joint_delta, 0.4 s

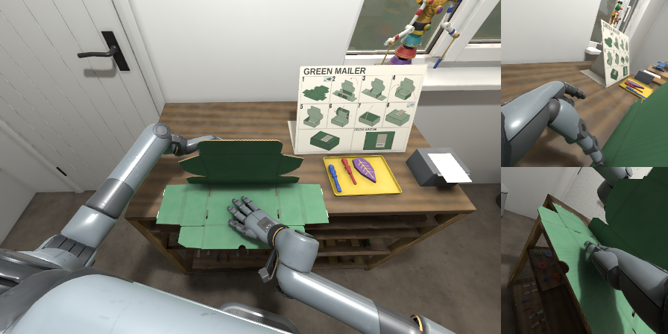R joints 16 35 -75 113 -6 -39 40, 369 81 748, 14 17 -97, 57 79 22, 28, tips 57 103 74, 33 142 97, 6 154 101, -22 143 98. L joints 7 36 -3 94 87 -63 3, 550 225 837, -17 -77 -62, -98 22 0, 73, tips 16 15 120, 29 -105 124, 6 -44 75, -13 -40 67. Torso joints 653. Base. Head 15 52. Camera 120 18 1401, 60 16 -79, 26 -97 0

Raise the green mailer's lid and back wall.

R528494481488552456490485i499492506m500482516r501495505 L563497502412507495479501t500501501i500500500m500500500r500501501 T499 B500500500
